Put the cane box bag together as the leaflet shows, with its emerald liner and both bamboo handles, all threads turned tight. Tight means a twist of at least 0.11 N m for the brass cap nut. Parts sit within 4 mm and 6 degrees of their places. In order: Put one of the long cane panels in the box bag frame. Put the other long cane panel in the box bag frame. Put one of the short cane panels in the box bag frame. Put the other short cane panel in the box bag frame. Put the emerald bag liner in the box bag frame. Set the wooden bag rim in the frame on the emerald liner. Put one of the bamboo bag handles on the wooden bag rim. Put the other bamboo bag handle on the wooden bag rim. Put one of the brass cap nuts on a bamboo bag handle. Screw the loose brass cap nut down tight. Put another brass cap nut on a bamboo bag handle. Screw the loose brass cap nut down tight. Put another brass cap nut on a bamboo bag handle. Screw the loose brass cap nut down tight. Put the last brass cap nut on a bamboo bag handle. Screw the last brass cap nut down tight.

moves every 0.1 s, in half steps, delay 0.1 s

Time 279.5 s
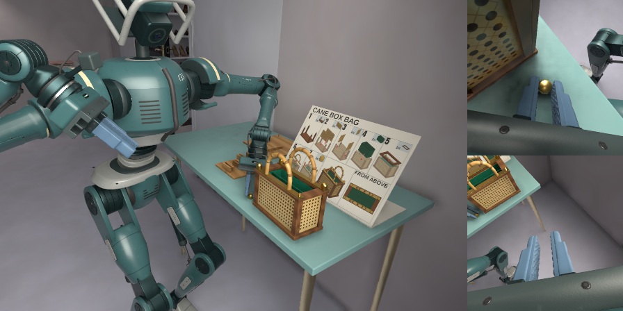C524 R457555371570571508512500401017e360563365 L518635468485586452404501530018e536559564

L506474502500498500500
L521454504500490500500
L538438511500480500500
L557430516500472500500
L570430520500466500500
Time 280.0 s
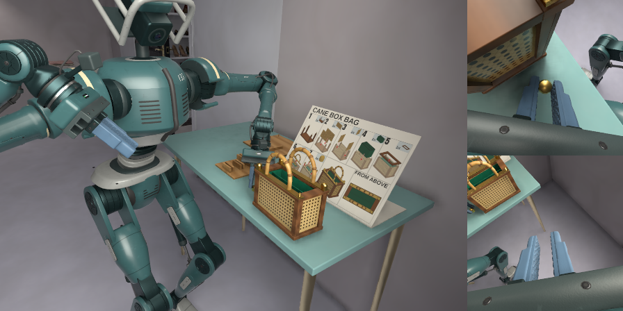C524 R457555371570571508512500401017e360563365 L522626470489586451402501522018e533556568

L578428520500462500500
L579428521500460500500
L578430523500460500500
L578430523500460500500
L578428523500462500500
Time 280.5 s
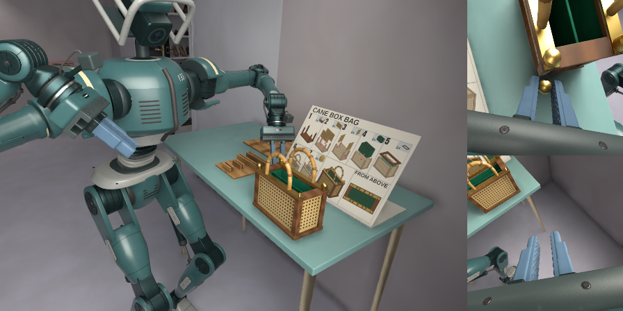C524 R457555371570571508512500401017e360563365 L542606476507586450401500487018e525550577

L577430522500462500500
L573436513500460500500
L569444498501460498500
L563458474501462498500
L554470452500462500500
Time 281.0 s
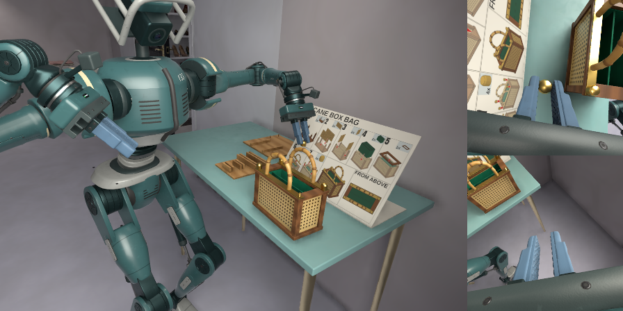C524 R457555372570571508512500401017e360563365 L562588480524586455412500452018e526549575

Re500498500 L545484429500462500500e565488421
L539494413501462498500
L536498406501462498500
L533502404501462498500
L534502405499462497500
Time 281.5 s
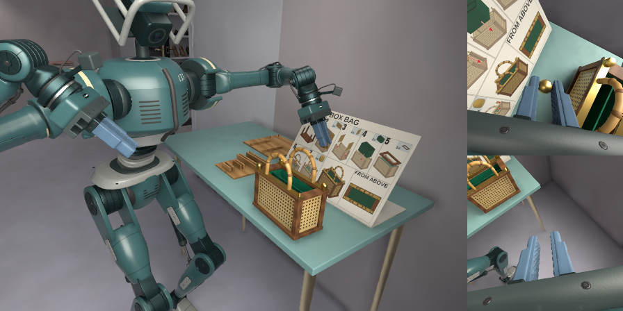C524 R457555371570571508512500401017e360563365 L575584460538587467434500425018e543547552

L533502404498462499500
L529502406498462499500e520486376
L521504411500462500500
L501506422500462500500
L478510432500464500500
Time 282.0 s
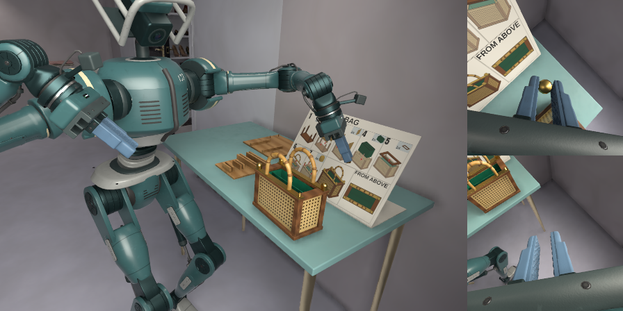C524 R457555371570571508512500401017e360563365 L583584435547587482465500406018e551544519

L451514448499464497500
L427518461499462497500
L412520470500462500500
L405522473501462503500
L402522474500462500500e472494426
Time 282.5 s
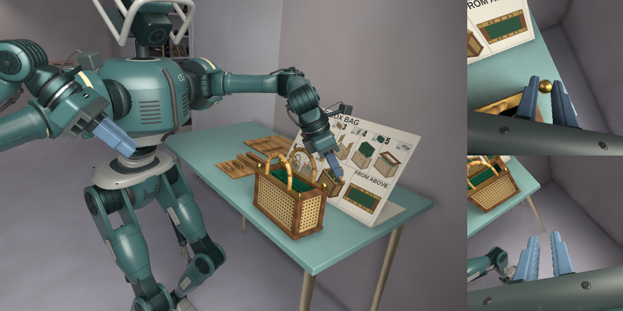C524 R457555371570571508512500401017e360563365 L568588421551586499500499400018e547545496

L407520474500464500500e467474427
L419516477500468500500e466466439
L433514482499474502500e468470447
L454510489499482502500e476476465
L473506494500490500500e484486480
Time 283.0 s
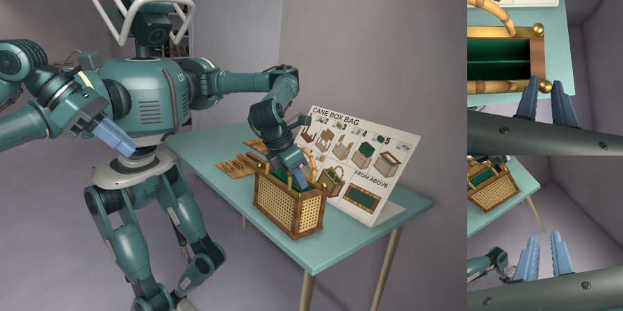C524 R457555371570571508512500401017e360563365 L545594415548586515531499405018e539540479

L488502497500496500500
hold
hold
L505502503
L511506505
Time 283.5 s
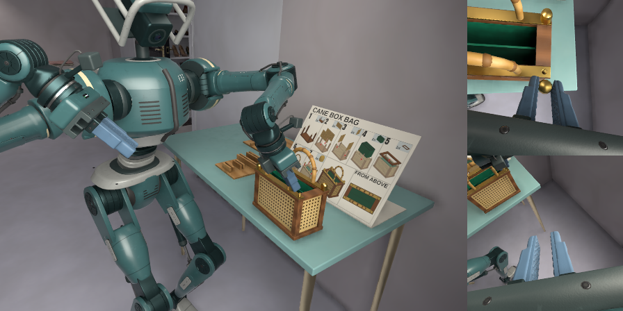C524 R457555371570571508512500401017e360563365 L541594414547586517535500406018e537538476

L521510509
L524514511
L519512508
L513506506
hold
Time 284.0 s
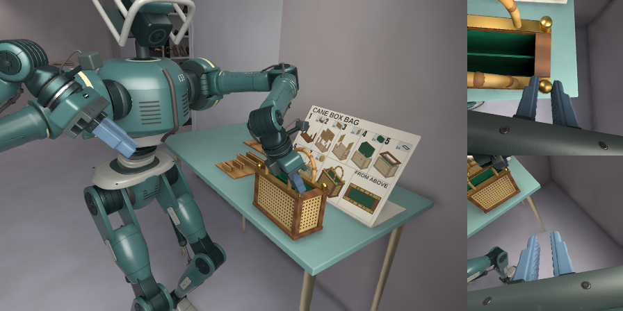C524 R457555371570571508512500401017e360563365 L546597416547587517535500406018e539539479

L502500501
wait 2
L500502500
L500504500
L500508500
L499510497
